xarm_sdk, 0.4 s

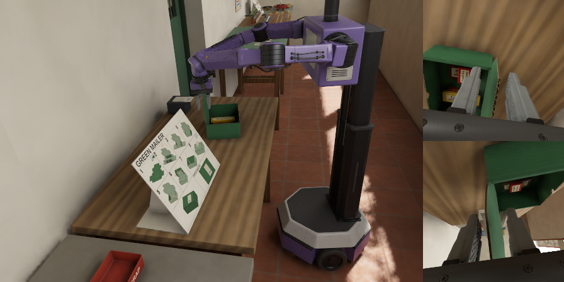R 629 -224 170, 0 77 -64, -100 0 0, 36. L 631 131 205, 0 -9 -100, 100 -1 0, 36. Base. Camera 515 1518 781, 6 -88 -48, -100 -2 -8
right.set_servo_cartesian([629.3, -223.5, 170.2, 179.8, 50.1, -90.4])
right.set_gripper_position(329)
left.set_servo_cartesian([630.7, 130.5, 205.4, -179.9, 5.1, 89.7])
left.set_gripper_position(326)
base.move(0.0, 0.0, 0.0)

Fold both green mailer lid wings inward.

right.set_servo_cartesian([629.5, -223.7, 170.0, 179.7, 50.1, -90.4])
left.set_servo_cartesian([630.5, 128.8, 189.7, -180.1, 5.2, 89.8])
base.move(-0.1, 0.0, 0.0)
